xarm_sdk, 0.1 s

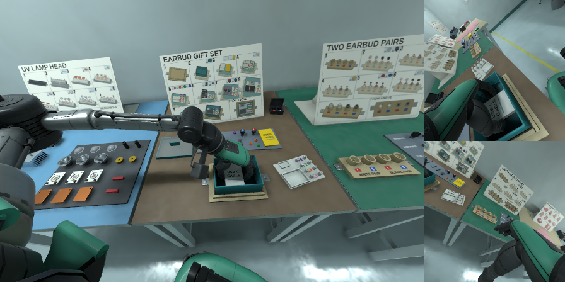R 302 -422 235, 0 0 -100, 98 21 0, 96, tips 15 -12 123, 21 106 124, 4 106 125, -13 107 122, -28 104 102. L 392 76 34, -1 3 -100, -38 92 4, 51, tips 15 -13 124, 24 -79 126, 6 -78 126, -10 -43 56, -22 -42 51. Base. Camera 171 32 424, 62 30 -72, 36 -93 -8
right.set_servo_cartesian([302.1, -422.2, 235.0, 180.0, 0.0, 102.3])
right.set_gripper_position(850)
right.move_thumb(15.1, -12.1, 123.1)
right.move_index(21.1, 105.7, 124.2)
right.move_middle(4.0, 106.4, 125.3)
right.move_ring(-12.5, 106.8, 121.6)
right.move_little(-28.1, 104.4, 102.2)
left.set_servo_cartesian([391.6, 76.3, 33.9, 177.9, 0.0, -157.6])
left.set_gripper_position(450)
left.move_thumb(15.5, -12.6, 124.3)
left.move_index(23.8, -78.5, 125.6)
left.move_middle(6.2, -78.2, 125.5)
left.move_ring(-9.9, -42.9, 56.3)
left.move_little(-21.8, -41.7, 50.5)
base.move(0.0, 0.0, 0.0)

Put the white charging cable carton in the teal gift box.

right.set_servo_cartesian([302.2, -422.2, 234.9, 180.0, 0.0, 102.3])
right.move_thumb(14.9, -12.0, 123.1)
right.move_index(21.1, 105.6, 124.3)
right.move_middle(3.9, 106.3, 125.3)
right.move_ring(-12.6, 106.7, 121.6)
right.move_little(-28.2, 104.3, 102.2)
left.set_servo_cartesian([391.5, 76.4, 33.5, 177.9, 0.0, -157.6])
left.set_gripper_position(459)
left.move_thumb(15.5, -11.8, 124.3)
left.move_index(23.8, -79.5, 125.7)
left.move_middle(6.2, -79.2, 125.5)
left.move_ring(-10.1, -43.2, 56.2)
left.move_little(-21.2, -40.9, 51.0)
base.move(0.1, 0.3, 0.0)
